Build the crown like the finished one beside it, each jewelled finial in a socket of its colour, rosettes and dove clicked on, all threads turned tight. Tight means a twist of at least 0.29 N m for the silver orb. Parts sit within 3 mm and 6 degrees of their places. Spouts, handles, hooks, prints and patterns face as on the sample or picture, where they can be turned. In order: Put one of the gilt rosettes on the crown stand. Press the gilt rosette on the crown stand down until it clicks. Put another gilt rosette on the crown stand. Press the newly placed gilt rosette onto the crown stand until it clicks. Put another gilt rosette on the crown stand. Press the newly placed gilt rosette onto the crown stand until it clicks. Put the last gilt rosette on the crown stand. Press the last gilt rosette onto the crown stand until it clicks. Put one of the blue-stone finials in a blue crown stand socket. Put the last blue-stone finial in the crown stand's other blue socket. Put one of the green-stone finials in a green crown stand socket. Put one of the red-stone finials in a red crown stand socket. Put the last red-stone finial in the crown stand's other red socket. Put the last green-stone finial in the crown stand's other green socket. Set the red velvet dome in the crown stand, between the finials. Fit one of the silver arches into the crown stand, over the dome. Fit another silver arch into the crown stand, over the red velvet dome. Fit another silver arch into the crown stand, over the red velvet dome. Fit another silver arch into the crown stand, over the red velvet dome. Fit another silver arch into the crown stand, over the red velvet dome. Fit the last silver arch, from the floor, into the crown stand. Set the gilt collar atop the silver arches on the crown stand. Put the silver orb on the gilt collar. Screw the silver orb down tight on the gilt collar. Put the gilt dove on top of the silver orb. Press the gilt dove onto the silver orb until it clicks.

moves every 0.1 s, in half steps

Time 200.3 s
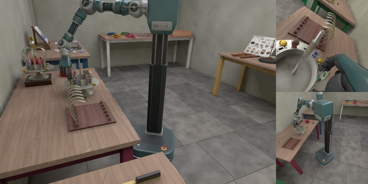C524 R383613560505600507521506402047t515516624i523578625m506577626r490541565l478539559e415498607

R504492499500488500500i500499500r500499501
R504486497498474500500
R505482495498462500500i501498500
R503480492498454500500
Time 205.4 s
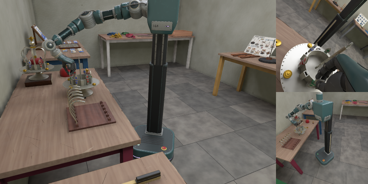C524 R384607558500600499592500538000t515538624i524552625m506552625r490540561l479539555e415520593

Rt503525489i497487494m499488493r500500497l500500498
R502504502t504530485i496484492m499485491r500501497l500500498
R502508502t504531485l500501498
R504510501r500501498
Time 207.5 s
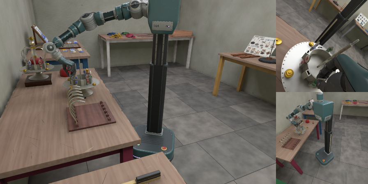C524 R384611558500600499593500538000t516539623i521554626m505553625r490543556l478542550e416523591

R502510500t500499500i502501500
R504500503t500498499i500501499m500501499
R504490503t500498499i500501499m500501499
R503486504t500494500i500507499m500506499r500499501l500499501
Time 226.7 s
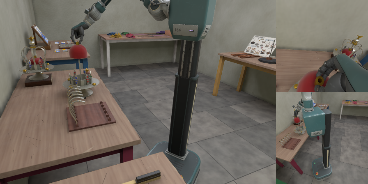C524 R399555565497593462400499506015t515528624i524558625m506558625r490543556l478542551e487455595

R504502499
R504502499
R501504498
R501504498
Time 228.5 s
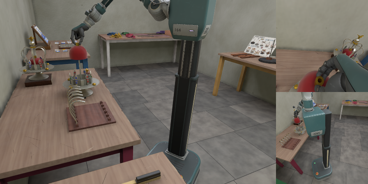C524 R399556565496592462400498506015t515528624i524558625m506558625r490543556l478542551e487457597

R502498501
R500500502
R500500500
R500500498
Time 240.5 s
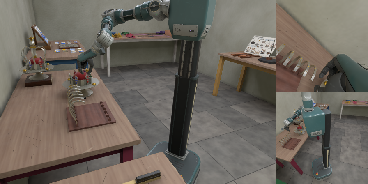C524 R428586501488597520403493477010t515526624i516560625m506543574r490540566l479539559e457516577

R503530382528486512500t501510498i501493498m500500498r500500498l500500499e499648381
R501532382528486512500t500501500i500501500m500499500r499500500l500501500e504612371
R495534384528486512500t500505499i500497499m500500499r499500499l500500499e510580368
R488534387524486513500t499498501i499506501m500500501r500500501l500500501e515556370
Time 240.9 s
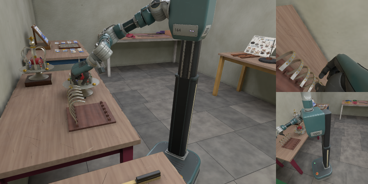C524 R427594472477588540407492464004t515532623i516558624m506544573r490540565l479539559e458543549

R485532390519488512500t500499501m500500501e519538378
R483532401515492509500i499505501e522526389
R484534413510494506500e524516405
R486540436505494505500
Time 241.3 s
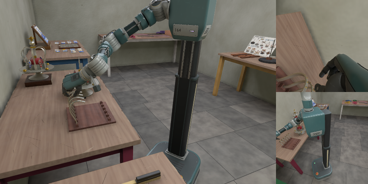C524 R423601451470582549410492458008t515530625i515563625m506543574r490540566l479539560e462549524

R489544455
R494546475500498502500
R497542488
R500530498
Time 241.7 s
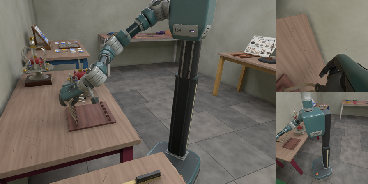C524 R421610446469581549410492457008t515530625i515563625m506543574r490540566l479539560e467552515

R502520501
hold
hold
hold
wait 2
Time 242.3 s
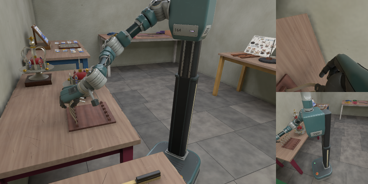C524 R421612446468581549410491456008t515530625i515563625m506543574r490540566l479539560e468553515

R503498503
hold
hold
hold
R502508510498500500500
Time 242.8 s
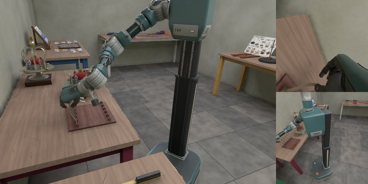C524 R421612447468581549410491456008t515530625i515563625m506543574r490540566l479539560e468553516

R501518518498498500500
R498524523
R497524519
R497518513
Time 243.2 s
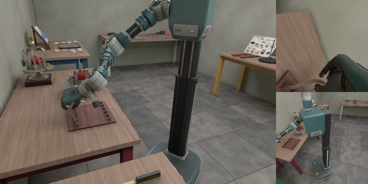C524 R420617451468582548411491456008t515530625i515563625m506543574r490540566l479539560e468554519

R498510507
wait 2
R502498501
hold
Rt500504500i500499501
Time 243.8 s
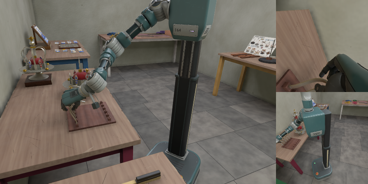C524 R420618452468582548411491456008t515530625i515563625m506543574r490540566l479539560e468555520

Rt500506500i500497501
Rt500506500i501495500
Rt500505500i501493500
Rt500505500i501493500
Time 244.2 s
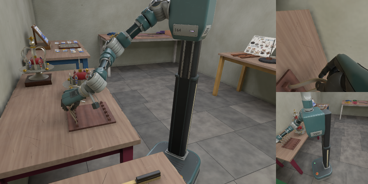C524 R420618452468582548411491456000t515536625i516559626m506543574r490540566l479539560e468555520

Rt500505500i501494500
Rt500505500i501494499
R502492501t500504498i501494498m500500499
R502486501t501508496i502490496m500500497r500500498l500500498
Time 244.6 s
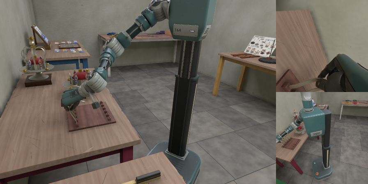C524 R420618452468582548411491456000t515539625i516555627m506543574r490540566l479539560e468555520

R502474501t501511495i502488495r500500497l501500497
R502466500t501512496i501490496m500500497
R504460499m500500497r500500497l501501497
R504460501m500500497r500500497
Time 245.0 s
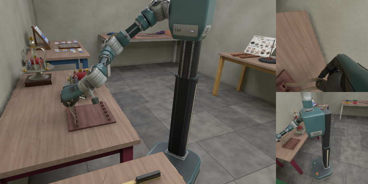C524 R420612452468582548411491456000t516539624i516554626m506544570r490540563l479539556e466553521

R502468501m500500497l500500498
R502480501m500500497r500500497l500500498e492488500
R504490499
Rm500500497r500501497l500501498
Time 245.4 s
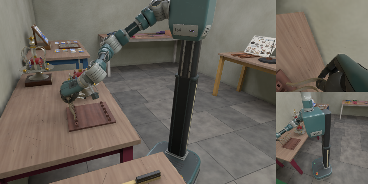C524 R420607452468582548411491456000t516539624i516554626m506544567r490540559l479540554e464551522

hold
hold
R501468506m500501498r499501498l500501498
R500436508
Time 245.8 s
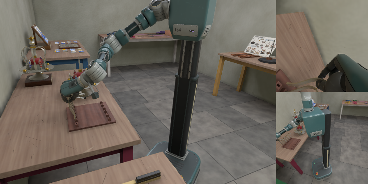C524 R420605452468582548411491456000t516539624i516554626m506544564r490541557l478541552e464550523

R499410511
R498400515500502500500r500502499
R494398524e471460524
R491406537500504500500e473460532
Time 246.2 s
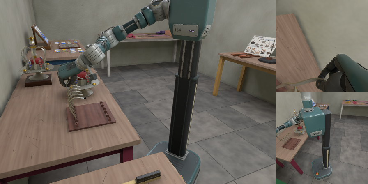C524 R418584455468582548411490456000t516539624i516554626m506545563r490543556l478542551e458543528

R482426558500508500500e476464545
R474450575500510498500
R468472593500512498500
R463488606502516500500
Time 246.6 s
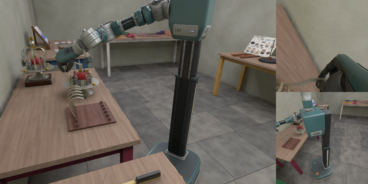C524 R412573471472582549408491462000t516539624i516554626m506545563r490543555l478542551e454536541

R460494611502518500500
R460496611500516498500
R461496613500518498500
R461496613500518500500
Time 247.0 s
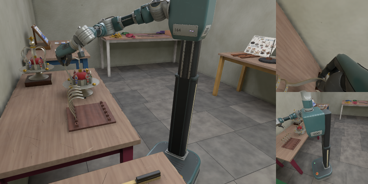C524 R403573496480583553404492475000t516539624i516554626m506545563r490543555l478542551e453528559

R460498611500518500500
R460498611500518498500
R460496611500518498500
R461498613500516500500
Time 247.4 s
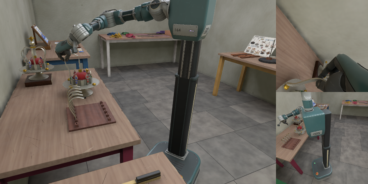C524 R395573518487583554401493487000t516539624i516554626m506545563r490543555l478542551e455516574

R459498614500516500500
R460498611500518498500
R460500611500516498500
R461504609500514500500
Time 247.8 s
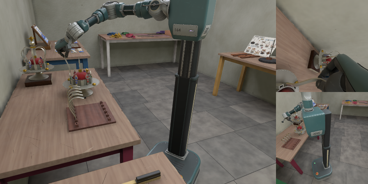C524 R386574542495583555400494500000t516539624i516554626m506545563r490543555l478542551e458503582

R467514597500510500500
R473528581500508500500
R480538561
R486544543
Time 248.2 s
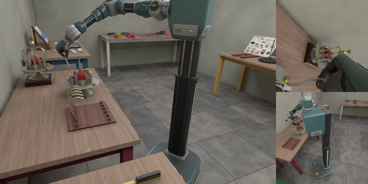C524 R378580564499583555400495507000t516539624i516554626m506545563r490543555l478542551e459499584

R494536526
R499526513
R503512503
R504502501
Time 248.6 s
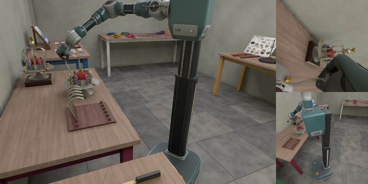C524 R376586567499583555400495507000t516539624i516554626m506545563r490543555l478542551e459502583

R504498501498502500500
hold
R502496500
hold
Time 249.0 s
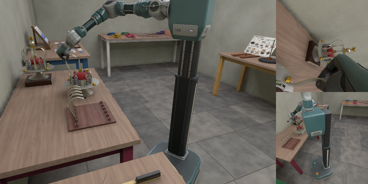C524 R377586567500584555400494508000t516539624i516554626m506545563r490543555l478542551e459501583

R504500501
R507504502500502498500
R509506502
R507506502500502498500
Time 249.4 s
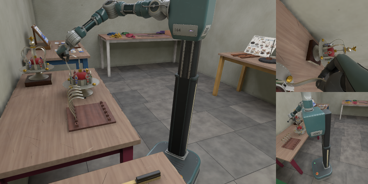C524 R377587568501584555401495509000t516539624i516554626m506545563r490543555l478542551e459502583

R506504500
hold
hold
hold
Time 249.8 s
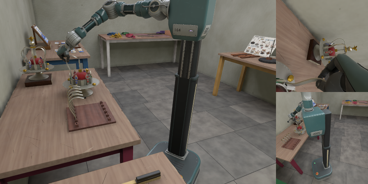C524 R377588568502584555401496509000t516539624i516554626m506545563r490543555l478542551e458502583

hold
hold
R505500503
hold
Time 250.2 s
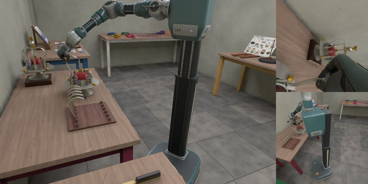C524 R377588568502584555401496509000t516539624i516554626m506545563r490543555l478542551e458502583

R505502503
R504504501
R502504501
R502504500
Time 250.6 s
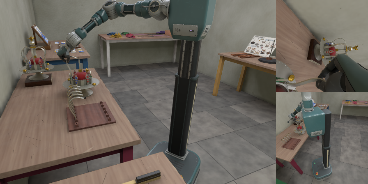C524 R378589568502584555401496509000t516539624i516554626m506545563r490543555l478542551e458503583

R504502499
R504502501
R503500503
R501498506
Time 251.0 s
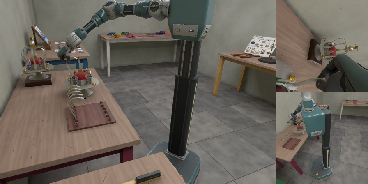C524 R378590568502584555401496509000t515539624i516554626m506545563r490543555l478542551e458504582

R503500503
R502504501
hold
R504496501
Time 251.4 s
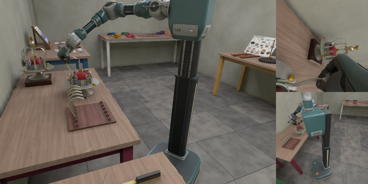C524 R377591568502584555401496509000t515539624i516554626m506545563r490543555l478542551e458504582

hold
hold
hold
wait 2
R504502499t501516494i503486495r500500501l500500501
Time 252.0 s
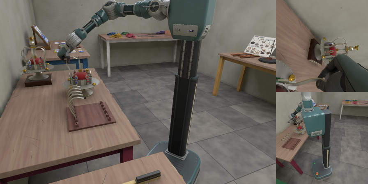C524 R377591569502584555401496509000t515539624i516554626m506545563r490543556l478542551e458504582

R506506499t503529486i505473486m500500501r500499502
R506510499t506541475i509460474
R508514498t506541474i508458471r499500500
R508516498i509458471m500500499r500501499
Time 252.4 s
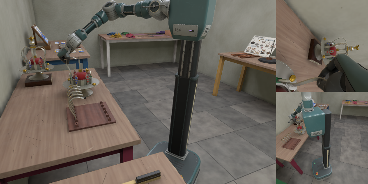C524 R378592568501584555401495510000t515542623i516555626m506545564r490542557l478542552e458505582

R510518498
Rt507539475l501500499
R508512498t507538476i510456470
hold
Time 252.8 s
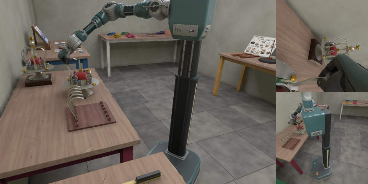C524 R378593568501584555401495510000t514543623i516556626m506545563r490543556l478542551e458506582

hold
R508512498
R508518498
R508522498
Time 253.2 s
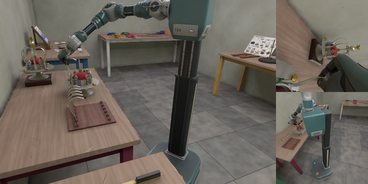C524 R378594568501584555401495510000t514543623i516556626m506545563r490543556l478542551e458506582

R508522500
hold
Rt508536477i511455469
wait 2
Rt504520491i505474489
R506508499t499500500i500499500
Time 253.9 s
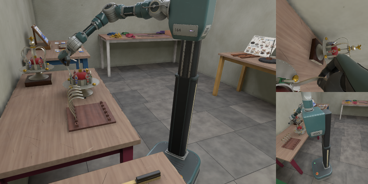C524 R378596568501584555401495510000t514543623i516556626m506545563r490543556l478542551e458508581

R506506499t500499500i500501500
R506504499t500499500i500501500
R504498501t501498499i500501499
R502494501t501498500i500502499
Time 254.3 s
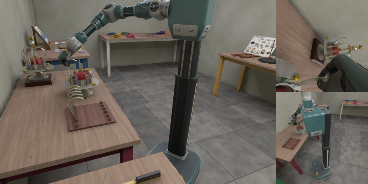C524 R378596568502584555401496509000t514541623i516559627m506545563r490543556l478542551e458508581

R501490498t501490501i499507499m500500503r500498503l500499503
R502484493i499506499m500500505r500497504
R502476485i499503500m500497506r500498507l500498506
R506472474m500499506l500499504
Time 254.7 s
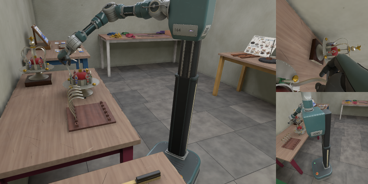C524 R378594567502584555401496509007t515533624i515564625m507544567r490541560l478541553e458507581

R513470453502496500500i500499500m500501504r500500504l500500502
R523470434502494500500t500499501m500501504l500500502
R534478415500492502500r500500502
R541488401500488502500
